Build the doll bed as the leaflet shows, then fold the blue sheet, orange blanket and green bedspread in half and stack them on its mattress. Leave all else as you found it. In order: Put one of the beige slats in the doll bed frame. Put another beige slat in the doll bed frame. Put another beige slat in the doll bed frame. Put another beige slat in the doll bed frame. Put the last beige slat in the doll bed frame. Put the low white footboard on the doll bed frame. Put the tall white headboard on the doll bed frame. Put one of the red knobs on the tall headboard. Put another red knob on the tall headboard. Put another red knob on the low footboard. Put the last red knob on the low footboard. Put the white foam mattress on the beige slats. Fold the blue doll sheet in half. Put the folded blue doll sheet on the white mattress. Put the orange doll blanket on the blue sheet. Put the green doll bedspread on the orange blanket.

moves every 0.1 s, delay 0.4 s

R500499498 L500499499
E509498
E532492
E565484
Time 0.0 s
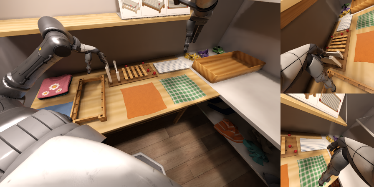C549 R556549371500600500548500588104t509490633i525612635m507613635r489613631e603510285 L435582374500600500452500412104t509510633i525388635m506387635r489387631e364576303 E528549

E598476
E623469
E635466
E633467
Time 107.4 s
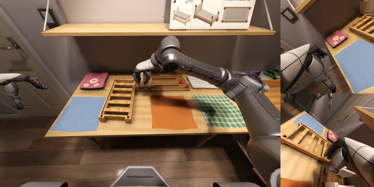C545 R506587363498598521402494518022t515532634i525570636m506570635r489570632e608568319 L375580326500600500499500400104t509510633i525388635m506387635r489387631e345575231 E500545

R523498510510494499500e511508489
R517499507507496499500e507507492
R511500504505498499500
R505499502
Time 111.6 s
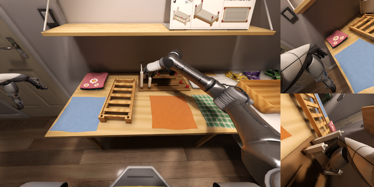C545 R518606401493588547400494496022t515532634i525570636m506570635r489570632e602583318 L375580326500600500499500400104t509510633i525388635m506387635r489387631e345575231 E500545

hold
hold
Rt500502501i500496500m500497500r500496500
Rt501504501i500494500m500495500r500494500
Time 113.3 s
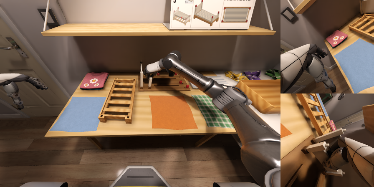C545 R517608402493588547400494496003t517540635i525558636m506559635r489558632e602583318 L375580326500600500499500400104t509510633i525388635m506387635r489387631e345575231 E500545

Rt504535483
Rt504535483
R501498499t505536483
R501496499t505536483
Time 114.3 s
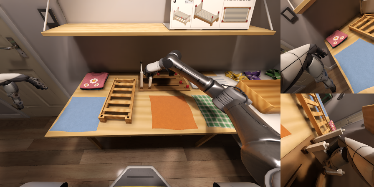C545 R517606402493588547400494496002t517540634i527558636m507559635r489558631e602582318 L375580326500600500499500400104t509510633i525388635m506387635r489387631e345575231 E500545

R501493499t505536483m499492496
R501493499t505536483
R501493499t505535483
R501494499t505535483
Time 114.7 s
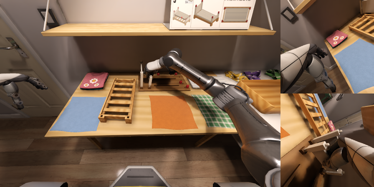C545 R518604402493588547400494496002t517540634i527558636m507559635r489558631e602581319 L375580326500600500499500400104t509510633i525388635m506387635r489387631e345575231 E500545

R501495499t505535483
Rt505535483
Rt505535483
Rt505535483
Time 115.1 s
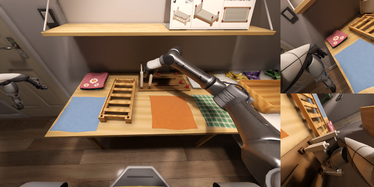C545 R518601402493588547400494496002t517540634i526558636m507559635r489558631e602580319 L375580326500600500499500400104t509510633i525388635m506387635r489387631e345575231 E500545

Rt505535483
R502499497t505535483
R505498495500500499500t505535483
R509497490500500498500t505535483
R512496485500500497500t505535483r500493497
R513496478500500497500t506535483
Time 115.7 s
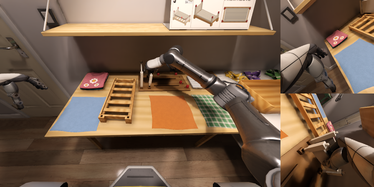C545 R518600402493588547400494496002t517540634i526558636m507559635r489558631e602579319 L375580326500600500499500400104t509510633i525388635m506387635r489387631e345575231 E500545

R511495470499499498500t506535483
R509495463t506535483
R508494458500499500500t506535483
R507494456500498500500t506535483
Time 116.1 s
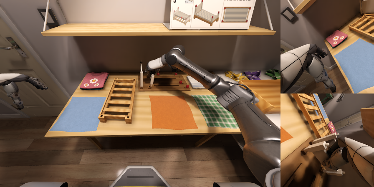C545 R522599397496588547400498496002t517540634i526558636m507559635r489558631e608579316 L375580326500600500499500400104t509510633i525388635m506387635r489387631e345575231 E500545

R505494456499497500500t506535483
R503495458499496500500t506535483
R500495460499493500500t506535483
R497495464499489500500t506535483m499492497
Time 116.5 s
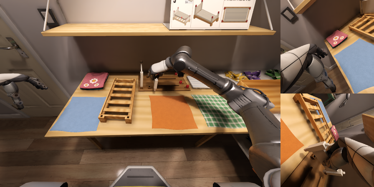C545 R525597381496588547400499495002t517540634i526558636m507559635r489558631e618579308 L375580326500600500499500400104t509510633i525388635m506387635r489387631e345575231 E500545

R494495467499486500500t506535483
R492495469499485500500t506535483
R490495470499484500500t506536483i494478489
R490494471500483500500t506536483
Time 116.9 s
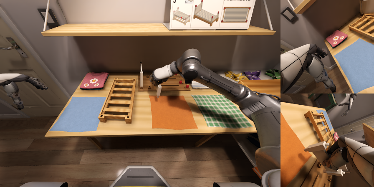C545 R525595363493588546401499486002t517540634i526558636m507559635r489558631e624578303 L375580326500600500499500400104t509510633i525388635m506387635r489387631e345575231 E500545

R490494471500483500500t506536483
R490495470499483500500t506536483
R489495471499483501500t506536483
R487495474499483501500t506536483
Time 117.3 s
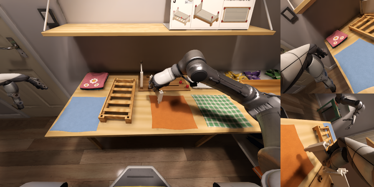C545 R521593350483588543407499464002t517540634i526558636m507558635r489558631e625576303 L375580326500600500499500400104t509510633i525388635m506387635r489387631e345575231 E500545

R485496477499483500500t506536483
R481497480500483500500t506536483
R478498484500484500500t506536483
R477498486499484500500t506536483
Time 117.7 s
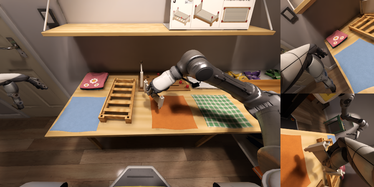C545 R515592337472588538419499442002t517540635i526558636m507558635r489558631e623576305 L375580327500600500499500400104t509510633i525388635m506387635r489387631e345575231 E500545

R477498487499484500500t506536483
R476498487500484500500t506536483r501493496
R476498487500484501500t506536483
R476499487500484501500t506536483
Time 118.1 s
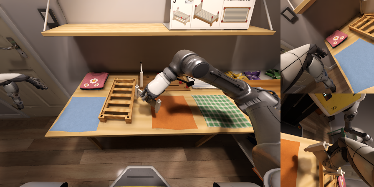C545 R506591329464589530435499424002t517540635i526558636m507558635r489558631e614576313 L375580327500600500499500400104t509510633i525388635m506387635r489387631e345575231 E500545

R476499488500484500500t506536483r500494497
R475499488500484500500t506536483r499495497
R474499489500484500500t506536483
R470500491500485500500t506536483
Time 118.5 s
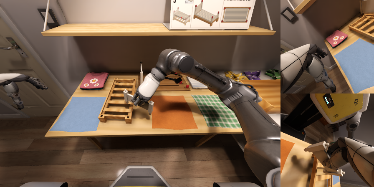C545 R495590324458589519456499410002t517540635i526558636m507558635r490558631e601577321 L375580326500600500499500400104t509510633i525388635m506387635r489387631e345575231 E500545

R466502493500487500500t506536483
R467504496500489501500t506536483
R470505497501491501500t506536483
R478505498501494500500t506536483
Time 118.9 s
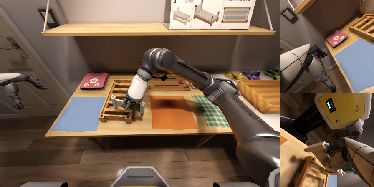C545 R483591319455589508480499402002t517540635i526558636m507558635r489558630e584576328 L376580326500600500499500400104t509510633i525388635m506387635r489387631e345575231 E500545

R489506499501497500500t506536483i494477489m499492496
R496505499t506536483
R500504499500500501500t506536483
R501502499t506535483
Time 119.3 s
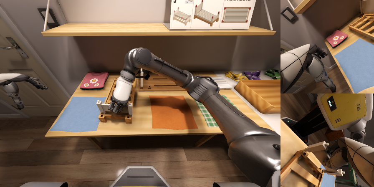C545 R469593317454589501496499400002t517540635i526558636m507558635r489558630e569576331 L376580326500600500499500400104t509510633i525388635m506387635r489387631e345575231 E500545

Rt506535483i495477489
Rt506535483r501496498
Rt506536483
Rt506536483
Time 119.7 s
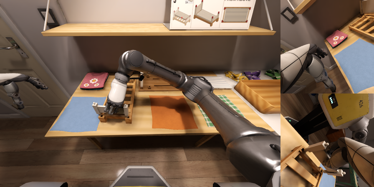C545 R466595317453589500498499400002t517540635i525558636m506558635r489558630e567578331 L376580326500600500499500400104t509510633i525388635m506387635r489387631e345575231 E500545

Rt506535483
Rt506535483
R502500499500500499500t506535483
Rt506536483r499496499
R502500499t506536483
R502501499500499500500t506535483
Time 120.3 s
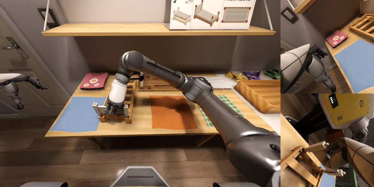C545 R466595317453588500498499400002t517540634i525558636m506558635r490558630e567578331 L376580326500600500499500400104t509510633i525388635m506387635r489387631e345575231 E500545

R501501499501499499500t506535483r500495498
R501500499t506535483r501494497
Rt506535483
R502500499t506536483r500495498
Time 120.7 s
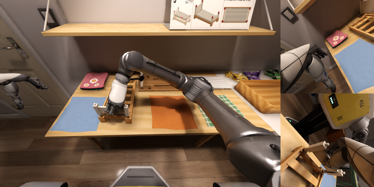C545 R467596317454589500498499400002t517540635i525558636m506558635r489558631e568578331 L376580326500600500499500400104t509510633i525388635m506387635r489387631e345575231 E500545

Rt506536483r500496498
Rt506536483
Rt506535483
Rt506535483
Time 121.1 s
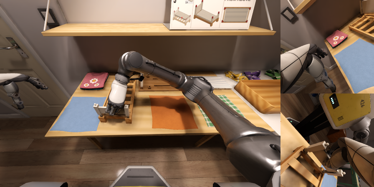C545 R467597317455589500499500400002t517540635i525558636m506558635r490558630e567577331 L376580326500600500499500400104t509510633i525388635m506387635r489387631e345575231 E500545

Rt506535483
Rt506536483
Rt506536483
Rt506535483
Rt506535483
R500500499t506535483
R500501499t506536483
R501502499t506536483r500496499
Rt506535483
R501502499t506535483
R501503499t506535483
